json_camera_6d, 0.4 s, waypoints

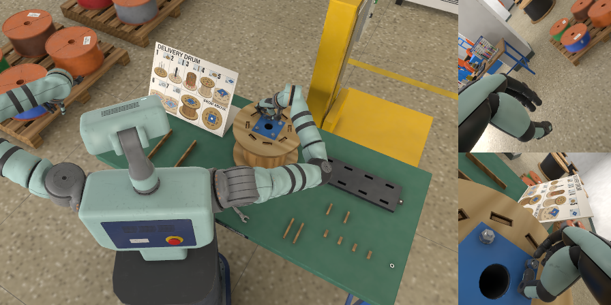R 142 -142 1434, 2 57 82, -75 -53 39, 11, tips 14 22 90, 15 56 91, 5 37 62. L -598 -146 1262, 2 57 82, 93 30 -23, 27, tips 13 -20 104, 18 -59 105, 3 -59 105. Base. Camera 1289, -1 -57 -82
{"right": {"position": [0.142, -0.142, 1.434], "rotation": [-0.662, 0.621, -0.420, -0.749, -0.534, 0.392], "gripper": 0.011, "thumb": [0.014, 0.022, 0.090], "index": [0.015, 0.056, 0.091], "middle": [0.005, 0.037, 0.062]}, "left": {"position": [-0.598, -0.146, 1.262], "rotation": [0.379, -0.763, 0.523, 0.925, 0.303, -0.228], "gripper": 0.027, "thumb": [0.013, -0.020, 0.104], "index": [0.018, -0.059, 0.105], "middle": [0.003, -0.059, 0.105]}, "base": [0.000, 0.000, 0.000]}

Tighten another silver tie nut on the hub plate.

{"right": {"position": [0.140, -0.143, 1.435], "rotation": [0.186, 0.804, -0.564, -0.982, 0.166, -0.088], "gripper": 0.011, "thumb": [0.014, 0.022, 0.090], "index": [0.014, 0.056, 0.091], "middle": [0.005, 0.036, 0.062]}, "left": {"position": [-0.598, -0.147, 1.262], "rotation": [0.379, -0.763, 0.524, 0.925, 0.303, -0.228], "gripper": 0.027, "thumb": [0.013, -0.020, 0.104], "index": [0.018, -0.059, 0.105], "middle": [0.003, -0.059, 0.105]}, "base": [0.000, 0.000, 0.000]}
